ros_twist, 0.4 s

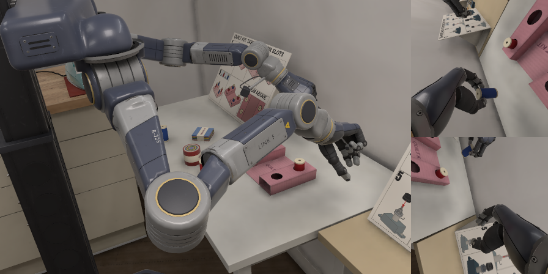R 523 -359 912, 33 -33 -88, 80 59 8, 39, tips 15 20 124, 23 74 126, 6 74 125, -10 41 65, -21 39 60. L 640 -47 894, 54 9 -84, -16 99 0, 22, tips 15 -29 124, 24 -66 125, 6 -66 125, -10 -42 56, -22 -42 51. Base. Camera -2 -917 1391, 30 84 -46, 92 -38 -10

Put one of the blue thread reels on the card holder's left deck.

right_twist: {linear: {x: 0.001, y: 0.000, z: 0.000}, angular: {x: 0.00, y: 0.00, z: 0.00}}
right_gripper: {position: 0.039}
right_thumb: {thumb_x: 0.000, thumb_y: 0.000, thumb_z: 0.000}
right_index: {index_x: 0.000, index_y: 0.000, index_z: 0.000}
right_middle: {middle_x: 0.000, middle_y: 0.000, middle_z: 0.000}
right_ring: {ring_x: 0.000, ring_y: 0.000, ring_z: 0.000}
right_little: {little_x: 0.000, little_y: 0.000, little_z: 0.000}
left_twist: {linear: {x: -0.221, y: 0.077, z: -0.023}, angular: {x: 0.00, y: 0.00, z: 0.16}}
left_gripper: {position: 0.008}
left_thumb: {thumb_x: 0.000, thumb_y: 0.000, thumb_z: 0.000}
left_index: {index_x: 0.000, index_y: 0.000, index_z: 0.000}
left_middle: {middle_x: 0.000, middle_y: 0.000, middle_z: 0.000}
left_ring: {ring_x: 0.000, ring_y: 0.000, ring_z: 0.000}
left_little: {little_x: 0.000, little_y: 0.000, little_z: 0.000}
cmd_vel: {linear: {x: 0.000, y: 0.000}, angular: {z: 0.000}}
